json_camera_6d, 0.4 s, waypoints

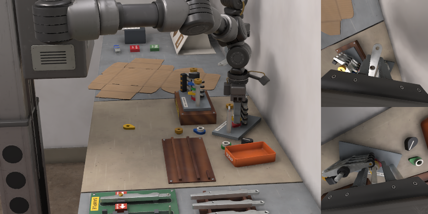R 250 30 1756, 2 93 36, -12 36 -92, 40. L 256 -182 1915, 2 93 37, 85 18 -50, 23. Base. Camera 730, -2 -93 -37
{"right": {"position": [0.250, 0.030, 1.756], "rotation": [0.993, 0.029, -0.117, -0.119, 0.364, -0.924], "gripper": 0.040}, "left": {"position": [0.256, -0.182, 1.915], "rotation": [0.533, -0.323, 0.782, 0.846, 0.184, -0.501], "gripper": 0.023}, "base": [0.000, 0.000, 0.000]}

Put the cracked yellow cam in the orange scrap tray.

{"right": {"position": [0.250, 0.030, 1.756], "rotation": [0.992, 0.030, -0.122, -0.125, 0.364, -0.923], "gripper": 0.028}, "left": {"position": [0.256, -0.183, 1.914], "rotation": [0.533, -0.321, 0.783, 0.846, 0.183, -0.501], "gripper": 0.013}, "base": [0.000, 0.000, 0.000]}
